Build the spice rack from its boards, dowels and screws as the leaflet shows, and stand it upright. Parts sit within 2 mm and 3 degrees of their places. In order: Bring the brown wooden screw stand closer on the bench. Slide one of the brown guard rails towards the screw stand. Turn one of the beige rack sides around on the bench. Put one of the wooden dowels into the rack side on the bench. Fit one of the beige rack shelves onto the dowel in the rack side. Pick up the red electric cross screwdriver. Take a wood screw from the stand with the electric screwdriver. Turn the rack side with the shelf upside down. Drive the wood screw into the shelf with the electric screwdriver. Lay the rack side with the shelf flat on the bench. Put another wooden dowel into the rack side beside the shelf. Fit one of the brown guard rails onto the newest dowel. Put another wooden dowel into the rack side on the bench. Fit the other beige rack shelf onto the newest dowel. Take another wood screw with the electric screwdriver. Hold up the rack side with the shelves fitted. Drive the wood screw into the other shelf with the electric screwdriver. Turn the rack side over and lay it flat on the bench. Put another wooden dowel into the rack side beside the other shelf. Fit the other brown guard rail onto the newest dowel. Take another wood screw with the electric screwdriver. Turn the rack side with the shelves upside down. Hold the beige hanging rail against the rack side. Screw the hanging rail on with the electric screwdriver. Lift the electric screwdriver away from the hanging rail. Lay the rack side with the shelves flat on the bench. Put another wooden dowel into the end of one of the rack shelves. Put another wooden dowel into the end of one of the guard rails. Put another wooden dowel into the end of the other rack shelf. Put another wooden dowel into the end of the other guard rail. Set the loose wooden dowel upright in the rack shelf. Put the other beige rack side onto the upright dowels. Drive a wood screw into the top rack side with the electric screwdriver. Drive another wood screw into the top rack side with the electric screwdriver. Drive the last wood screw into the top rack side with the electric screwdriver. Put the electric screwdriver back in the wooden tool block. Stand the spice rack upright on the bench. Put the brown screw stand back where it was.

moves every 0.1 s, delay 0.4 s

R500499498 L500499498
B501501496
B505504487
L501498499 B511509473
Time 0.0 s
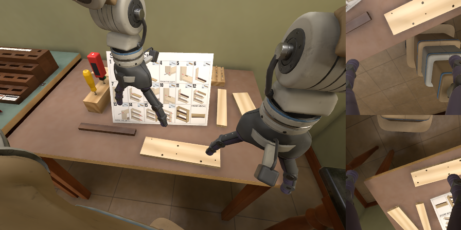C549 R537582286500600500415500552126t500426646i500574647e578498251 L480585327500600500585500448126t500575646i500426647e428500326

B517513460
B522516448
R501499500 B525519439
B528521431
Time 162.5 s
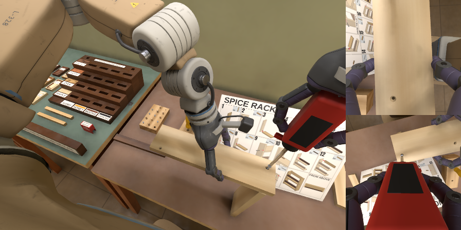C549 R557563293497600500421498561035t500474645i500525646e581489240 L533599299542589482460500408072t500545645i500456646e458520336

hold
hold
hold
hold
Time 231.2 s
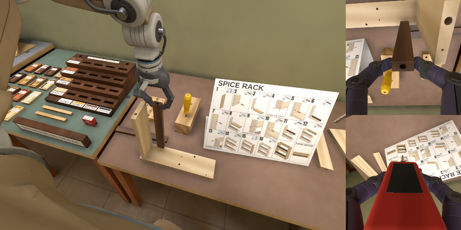C549 R589548304513597522420497560035t500474645i500525646e584483231 L490598346505599509405502531022t500520645i500481646e436511334

Lt500504500i500496500
hold
hold
Li500497500
hold
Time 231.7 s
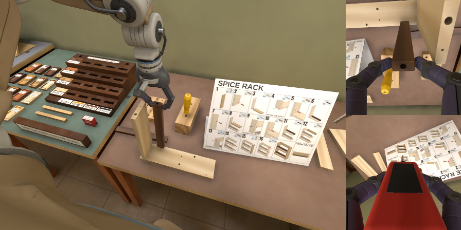C549 R589548304512597522420497560035t500474645i500525646e584483231 L490598346505599509405502531029t500523645i500478646e436511334

Lt500501501
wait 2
L500491496497499501500
L500484495495499503500
L500482495494500504500
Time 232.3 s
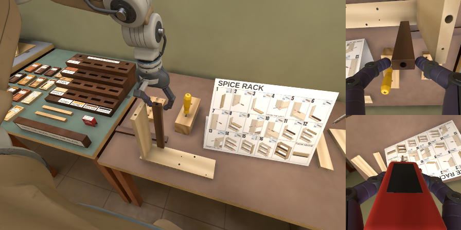C549 R589548304513597522420497560035t500474645i500525646e584483231 L490598346505599509405502531036t500526646i500474647e436511334

L500484495495500503500e509489495
L500490497e506492496
L500495498499500501500e504497498
Le503500500
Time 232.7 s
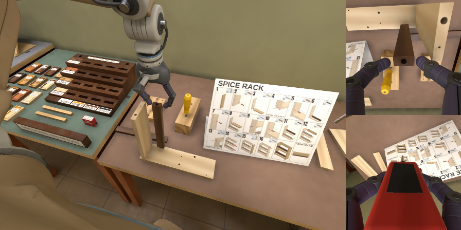C549 R589548304513597522420497560035t500474645i500525646e584483231 L490593345502600503405501530036t500526646i500474647e438508333

hold
hold
hold
L499499498
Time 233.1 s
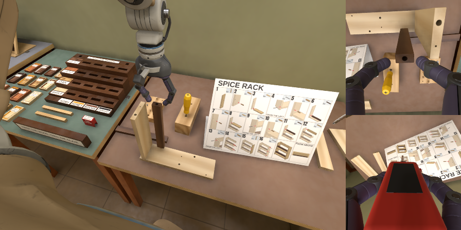C549 R589548304512597522420497560035t500474645i500525646e584483231 L490590344501600500405500530036t500526646i500474647e439506332

L499500498
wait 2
L500498499
hold
Lt500494500i500505500
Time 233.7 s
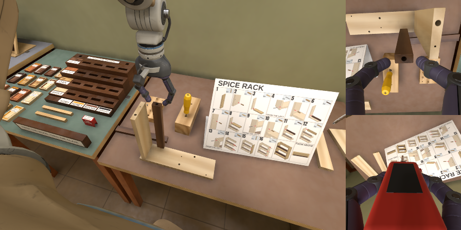C549 R589548304512597522420497560035t500474645i500525646e584483231 L490591344500600500405500530036t500526646i500474647e439506332

hold
Li500505500
Lt500494500i500505500
Lt500495500i500505500
Lt500495500i500505500
Lt500494500i500505500
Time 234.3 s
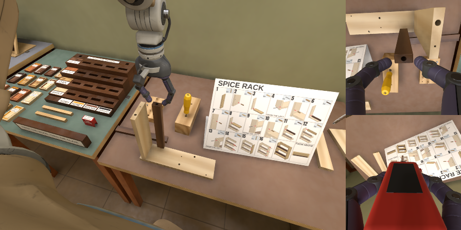C549 R589548304513597522420497560035t500474645i500525646e584483231 L490591344500600500405500530028t500521646i500477647e439506332

Lt500495500i500505500
Lt500494500i500505500
Lt500494500i500505500
Lt500495500i500505500
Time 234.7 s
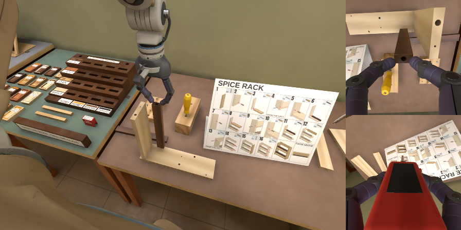C549 R589548304513597522420497560035t500474645i500525646e584483231 L490591344500600500405500530017t500516646i500483647e439506332

Lt500495500i500505500
Li500505500
Li500505500
Lt500496498i500506498
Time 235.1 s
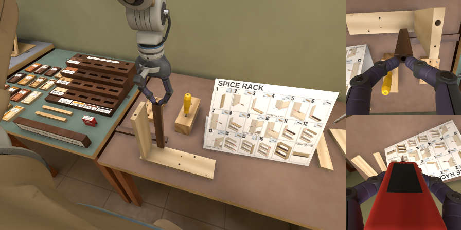C549 R589548304513597522420497560035t500474645i500525646e584483231 L490591344500600500405500530004t500509646i500488647e439506332

Lt500483491i500524487
Lt500488494i500517491
Lt500495498i500507497
Lt500498499i500504498
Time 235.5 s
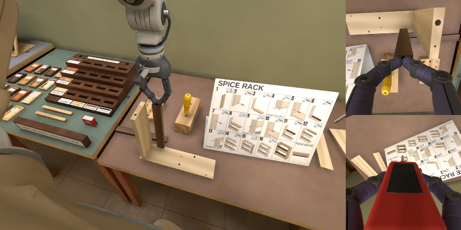C549 R589548304513597522420497560035t500474645i500525646e584483231 L490591344500600500405500530000t500505646i500493647e439506332

L500500498
L500503498
L500506498t500498498
L500508498t500491495i500514493
L499509499t500477486i500533478
L499510499t500466475i500546460
L499512499t500466475
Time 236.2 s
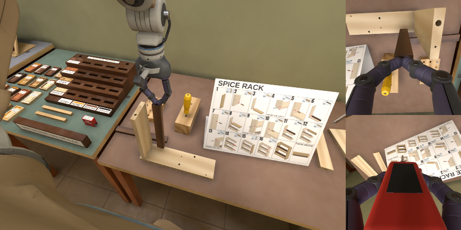C549 R589548304513597522420497560035t500474645i500525646e584483231 L490592344500600500405500530000t500505646i500492647e439507332

L500513499t500470480i500543467
L500514499t500474483i500540472
L500515499t500473482i500540471
L499514498i500541470
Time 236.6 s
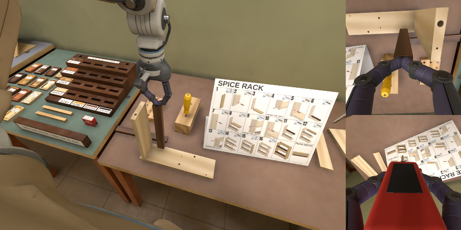C549 R589548304512597522420497560035t500474645i500525646e584484232 L490594345500600501405500530000t500503644i500493645e439508333

L499513498499501501500t500472481i500542469
Lt500471481i500543468
Lt500471480i500543467
Lt500470479i500544465
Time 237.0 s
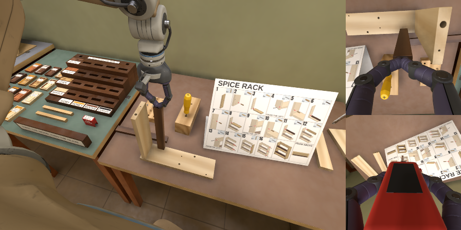C549 R589548304512597522420497560035t500474645i500525646e584484233 L490596345501600501405500530000t500502644i500493645e439509334

L499507500500500500500t500474482i500541470
L498497503500499500500t500489493i500523487
L498490514500497500500t500508500i500499499
L496488530500494500500t500515502i500490501
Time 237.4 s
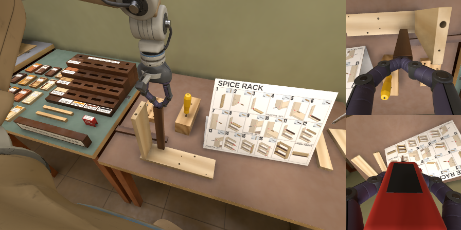C549 R589548304512597522420497560035t500474645i500525646e584484233 L490595345500600500405500530000t500502644i500493645e440509334

L494495543500491500500
L494507550501489500500e519509505
L494523547501490500500e523517508
L496540538501493500500i500498501e521529512
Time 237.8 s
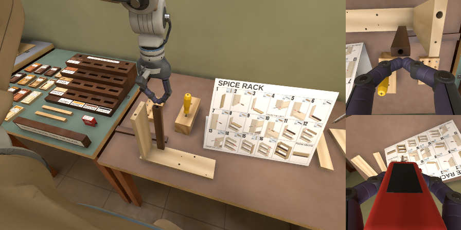C549 R589548304512597522420497561035t500474645i500525646e584483231 L489593351500600499403500526000t500509644i500492644e440508333

L497552529502494500500e517542515
L497556522502495500500e515547513
L497556519501496500500e518548509
L498551517501497500500e521548506
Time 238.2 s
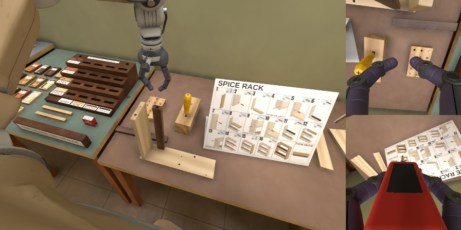C549 R589548304513597522420497561035t500474645i500525646e584483231 L487603371500600498401500512017t500518646i500484646e448516336

L498543514502497500500
L499532510502497500500
L499520505
L500508501
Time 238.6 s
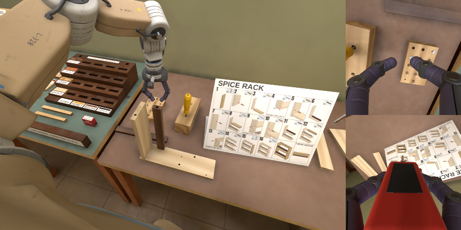C549 R589548304513597522420497560035t500474645i500525646e584483231 L486626380500600498400500506018t500518646i500483647e455535340

hold
hold
L500498497
R500501498e504508507 L500500497e505511498
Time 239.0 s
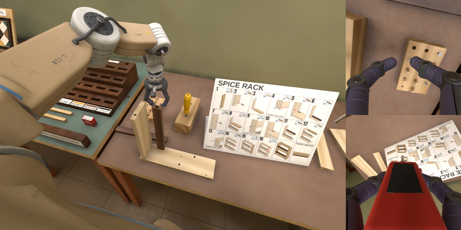C549 R589548303513597522420497560035t500474645i500525646e584483231 L486636384499600500400499503018t500518646i500483647e459544339

R500507498e511521514 L500507498e508523498
R500513498e513531517 L499514497e510530497
R500515498e507528513 L500514497e511530497
R500509497e501516506 L499508497e511521496
Le510510497
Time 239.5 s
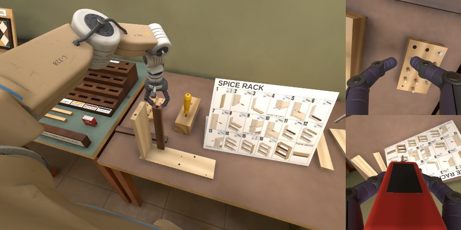C549 R589548304513597522420497560035t500474645i500525646e587486233 L486636384500600500400500503018t500518646i500483647e460547339

hold
L499498495
hold
hold
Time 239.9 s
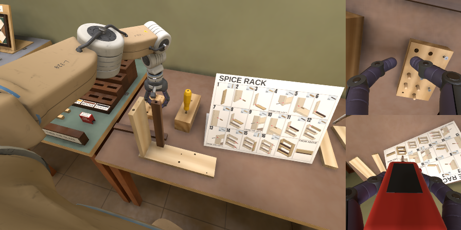C549 R589548303512597522420497561035t500474645i500525646e589488235 L486636384500600500400500503018t500518646i500483647e462550338

B502502500
B509508500
B517516499
B525523499
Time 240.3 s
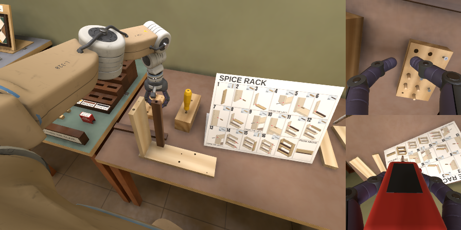C549 R589548303513597522420497560035t500474645i500525646e589488235 L486636384500600500400500503018t500518646i500483647e462550338

B531528499
B534530498
B534531498
B531528499
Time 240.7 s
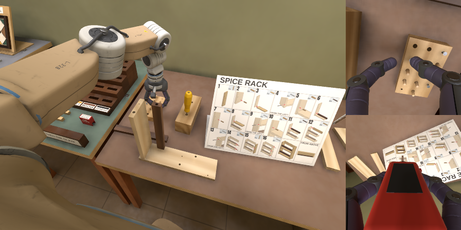C549 R589548304512597522420496561035t500474645i500525646e588489239 L486636384499600500400499503018t500518646i500483647e462551342

B525522499
B516515499
B507506500
hold
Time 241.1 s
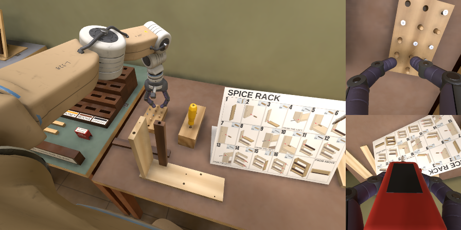C549 R589548303513597522420497560035t500474645i500525646e589488236 L486637384500600500400500503018t500518646i500483647e462550340

hold
hold
hold
hold
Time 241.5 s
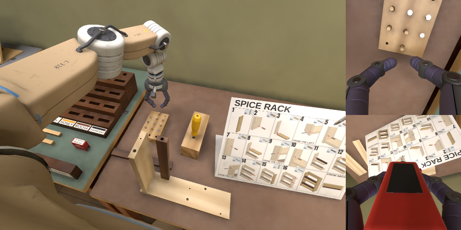C549 R589548302513597522420497560035t500474645i500525646e590488233 L486636383500600500400500503018t500518646i500483647e462550337

hold
hold
L500506495
L501514494e505509497
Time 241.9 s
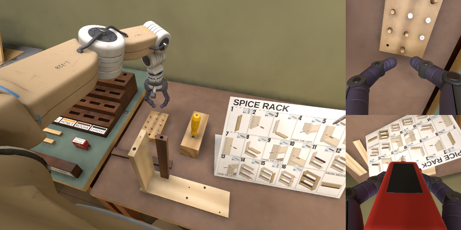C549 R589548303513597522420497560035t500474645i500525646e589488235 L486636384500600500400500503018t500518646i500483647e462550338

L501517494e506511496
L500516495
L500514496
L500510496
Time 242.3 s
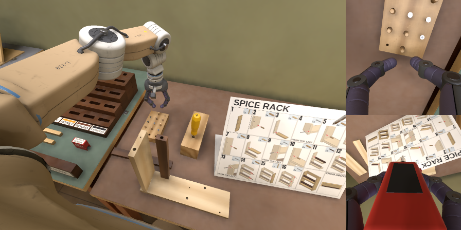C549 R589548303513597522420497560035t500474645i500525646e589488235 L486639384500600500400500503018t500518646i500483647e463552338

L499505496
hold
hold
hold
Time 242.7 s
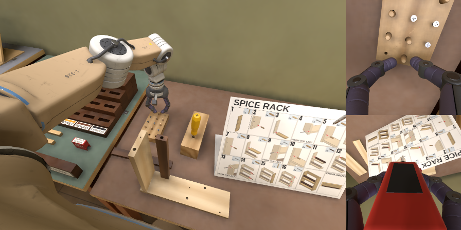C549 R589548303513597522420497560035t500474645i500525646e589488235 L487646383500600500400500503018t500518646i500483647e467557336

hold
Lt500495500i500505500
hold
L498497496i500506500
Lt500495500i500506500
